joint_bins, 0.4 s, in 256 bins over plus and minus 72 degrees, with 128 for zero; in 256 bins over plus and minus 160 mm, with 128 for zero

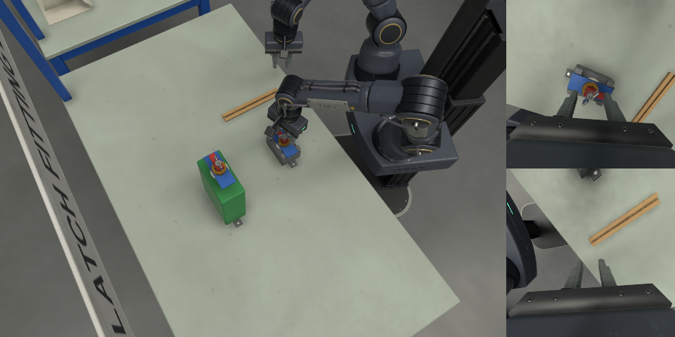R joints 4 26 37 99 -34 74 -40, 421 -104 136, 0 0 -100, 100 -9 0, 29. L joints -11 25 8 100 -25 64 73, 442 136 96, 0 0 -100, 67 -74 0, 49. Torso joints 492. Base. Camera 611 711 1158, -5 -41 -91, -99 11 1

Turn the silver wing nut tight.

128 128 128 128 128 128 128 68 121 127 119 128 132 126 183 60 128 128 128 128
